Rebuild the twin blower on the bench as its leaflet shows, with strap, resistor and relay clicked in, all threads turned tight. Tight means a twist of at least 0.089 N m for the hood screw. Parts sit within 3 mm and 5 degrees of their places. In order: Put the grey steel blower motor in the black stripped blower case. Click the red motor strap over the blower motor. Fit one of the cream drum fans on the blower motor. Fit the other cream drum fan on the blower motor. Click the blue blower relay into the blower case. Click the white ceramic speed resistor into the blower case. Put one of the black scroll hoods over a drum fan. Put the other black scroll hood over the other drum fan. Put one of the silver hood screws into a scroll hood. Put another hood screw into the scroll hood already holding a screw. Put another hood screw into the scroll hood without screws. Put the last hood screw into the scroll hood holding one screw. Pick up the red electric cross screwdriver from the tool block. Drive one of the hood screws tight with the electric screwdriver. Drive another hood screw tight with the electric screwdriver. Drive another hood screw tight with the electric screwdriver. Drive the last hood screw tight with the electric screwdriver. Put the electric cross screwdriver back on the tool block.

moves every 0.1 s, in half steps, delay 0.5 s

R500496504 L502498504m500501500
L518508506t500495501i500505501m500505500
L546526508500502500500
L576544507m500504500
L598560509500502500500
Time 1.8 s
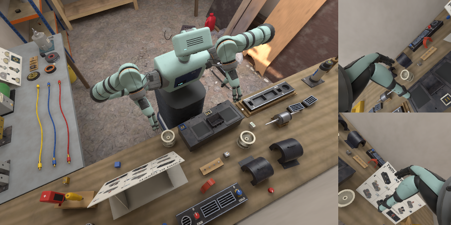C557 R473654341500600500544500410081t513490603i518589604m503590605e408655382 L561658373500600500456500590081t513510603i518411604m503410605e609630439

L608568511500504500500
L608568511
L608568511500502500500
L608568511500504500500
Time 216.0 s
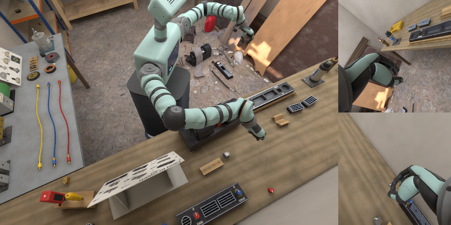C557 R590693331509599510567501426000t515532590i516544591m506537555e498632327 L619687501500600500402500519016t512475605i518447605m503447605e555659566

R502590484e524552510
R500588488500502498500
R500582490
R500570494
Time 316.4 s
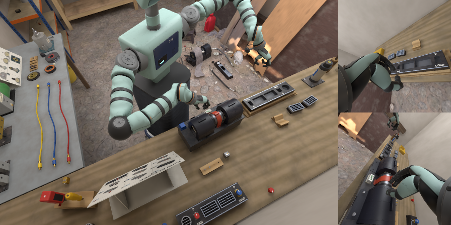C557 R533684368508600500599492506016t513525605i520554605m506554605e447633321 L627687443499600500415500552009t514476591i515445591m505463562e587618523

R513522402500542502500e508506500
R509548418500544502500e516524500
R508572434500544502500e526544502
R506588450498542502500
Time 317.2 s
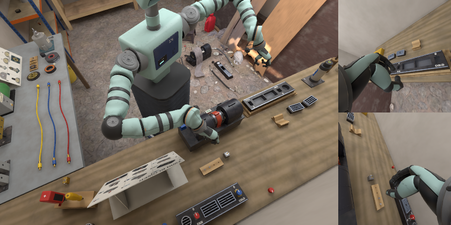C557 R538692328504600500586497449017t513525605i520554605m506554605e444632321 L627687443500600500414500552009t514476591i515445591m505463562e587618523

R504594470500536502500e542558524
R502576478498528502500
R500554486498520500500
R498528494
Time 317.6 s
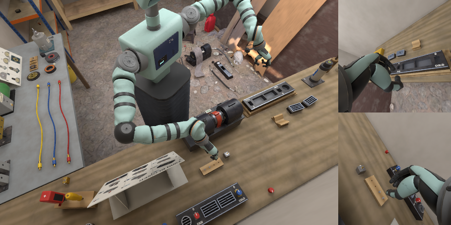C557 R539715317501600500564499423017t513525605i520554605m506554605e452649323 L627687443500600500414500552009t514476591i515445591m505463562e587618523

R498508500498504500500
hold
R498498502500500500500
hold
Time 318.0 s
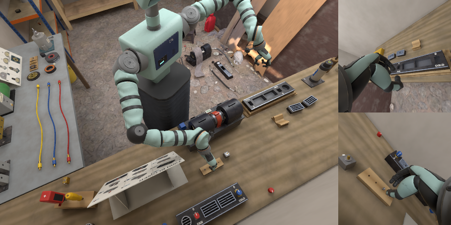C557 R540732312500600500545500411017t513525605i520554605m506554605e460659328 L627687443500600500414499552009t514476591i515445591m505463562e587618523

hold
hold
hold
R502512500
R504526498500498498500
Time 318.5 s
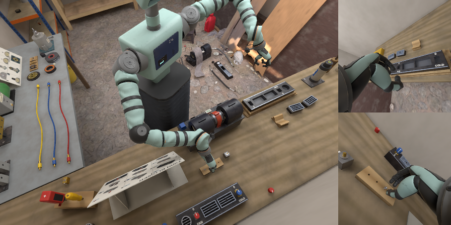C557 R540733311500600500543500410017t513525605i520554605m506554605e460660328 L627687443500600500414500552009t514476591i515445591m505463562e587618523

R502528500
R500522500
R498512500500500500500
hold
R498504500
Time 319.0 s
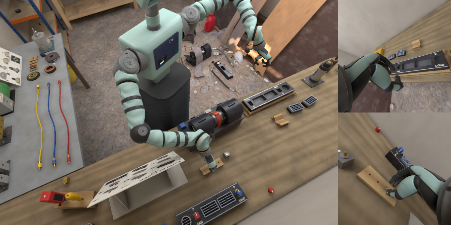C557 R541737311500600500544500410017t513525605i520554605m506554605e461662329 L627687443500600500414500552009t514476591i515445591m505463562e587618523

hold
hold
Rt501499500m499501500
Rt501503500i500498500m500498500
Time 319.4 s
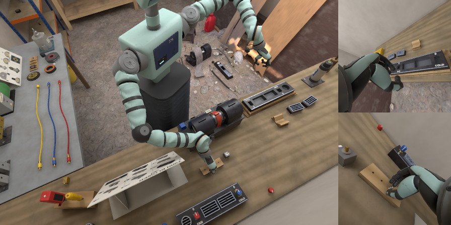C557 R541739311500600500544500410016t512525604i520554605m506554605e462663330 L627687443500600500415500552009t514476591i515445591m505463562e587618523

R496500500t501505500i500496500m500496500
R496498500
Rt501505500i500496500m500495500
R498498500t500505500i500496500m500495500
R498498500t500505500i500496500m500495500
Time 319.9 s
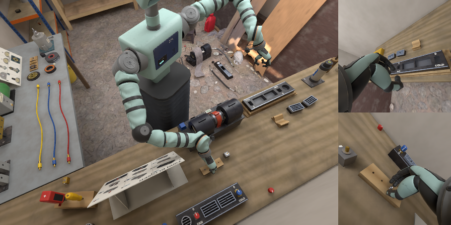C557 R541739311500600500544500410016t512525604i520554605m505554605e462663330 L627687443500600500415500552009t514476591i515445591m505463562e587619523

Rt500506500i500495500m500495500
Rt500501499i500495500m500499500
Rt500503499i500497500m500499499
Rt500505499i499500500m500499499
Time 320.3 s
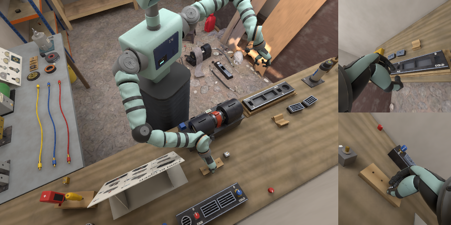C557 R541739311500600500544500410008t512528605i520549605m506549605e462663330 L627687443500600500414500552009t514476591i515445591m505463562e587619523

Ri499502500m500498499
Rt501505499
Ri500500499
hold
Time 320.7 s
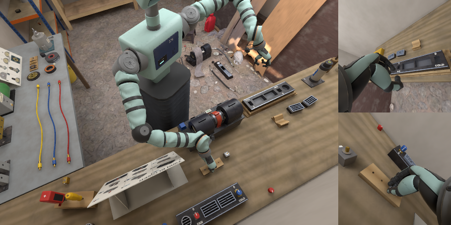C557 R541739311500600500544500410003t512530605i521545606m506546606e462663330 L627687443500600500414500552009t514476591i515445591m505463562e587618523

R498496500
R498488500
R498478500
R498470500
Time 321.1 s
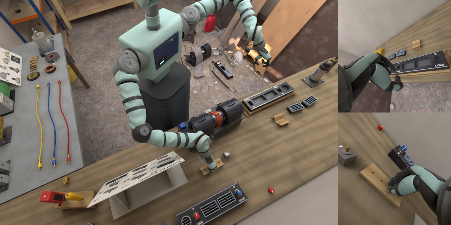C557 R541739311500600500544500410003t513531605i520547606m506546605e462663330 L627687443500600500415500552009t514476591i515445591m505463562e587618523

R498468500
R498478500
hold
hold
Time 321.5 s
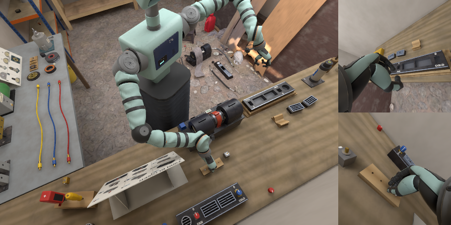C557 R541738311500600500544500410002t513531605i520547605m506546605e462663330 L627687443499600500415499552009t514476591i515445591m505463562e587618523

hold
hold
R500468514500488500500t499503499i499498500e496476490
R502436530500476500500
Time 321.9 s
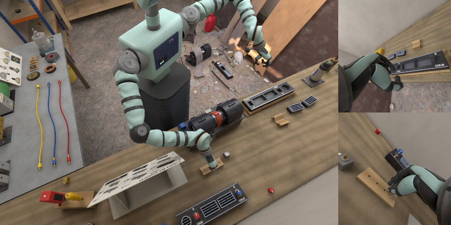C557 R541733311500600500544500410002t513531605i520547605m506546605e461660328 L627687443500600500414500552009t514476591i515445591m505463562e587618523

R504408542500466500500
R506390550500458500500
R508384554500454500500
R508382556502454500500e488428484
R510388564502452500500
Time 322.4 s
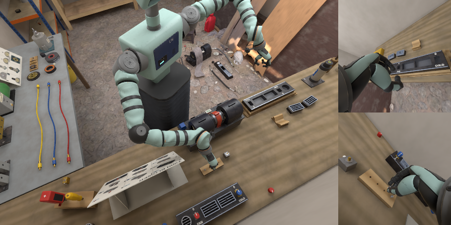C557 R541728313500600500550500413002t513531605i520547606m506546605e460658327 L627687443500600500415500552009t514476591i515445591m505463562e587618523

R513400576500450500500
R517428596500448500500
R519456614500448502500
R521480624500452502500
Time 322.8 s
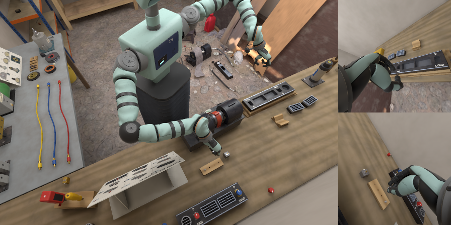C557 R543706324501600499574499433003t512531605i520547606m506546605e455646323 L627687443500600500415500552009t514476591i515445591m505463562e587618523

R523492626500454500500
R523496626502454500500
R521496626502452500500
R519498626500452500500
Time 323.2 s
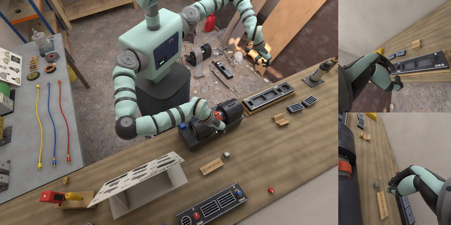C557 R548687346501600499595499469003t512531605i520547606m506546605e458634322 L627687443500600500414500552009t514476591i515445591m505463562e587618523

R519502622500454498500
R517532606500450498500
R513564580502446500500
R506584542502454500500
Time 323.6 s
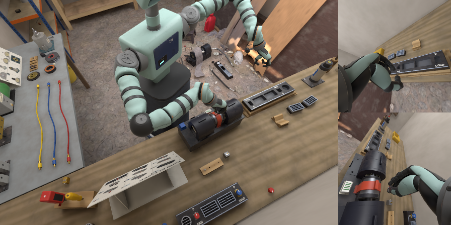C557 R553687370500600499600500499003t512531605i520547606m506546605e468636324 L627687443500600500414499552009t514476591i515445591m505463562e587618523

R502590508500466498500
R500574490500480498500
R502550486
R502532490
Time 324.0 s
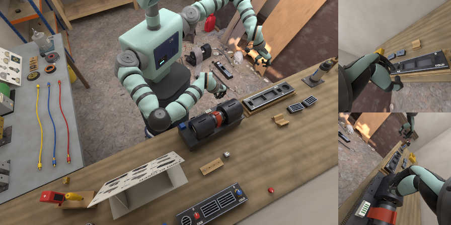C557 R558692395501600498593500536003t512531605i520547606m506546605e483641332 L627687443500600500414500552009t514476591i515445591m505463562e587618523

R500524492
R500518494
R500514496
R498506498
